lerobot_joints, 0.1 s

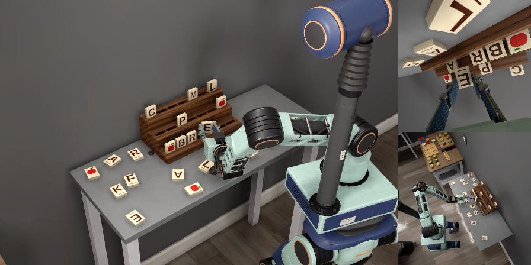R joints -102 63 -37 125 -93 48 8, 441 299 102, 98 -10 -18, 11 99 6, 39. Torso joints 382. Base. Camera -923 831 1245, 74 -27 -62, -34 -94 0
{"j1.pos": -102.1, "j2.pos": 62.5, "j3.pos": -36.6, "j4.pos": 125.2, "j5.pos": -93.5, "j6.pos": 48.0, "j7.pos": 7.5, "grip.pos": 28, "t1.pos": 382.5, "forward.pos": 0.0, "left.pos": 0.0, "turn_left.pos": 0.0}

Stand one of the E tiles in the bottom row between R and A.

{"j1.pos": -102.3, "j2.pos": 65.9, "j3.pos": -39.2, "j4.pos": 133.4, "j5.pos": -117.4, "j6.pos": 51.1, "j7.pos": 27.3, "grip.pos": 22, "t1.pos": 382.5, "forward.pos": 0.0, "left.pos": 0.0, "turn_left.pos": 0.0}
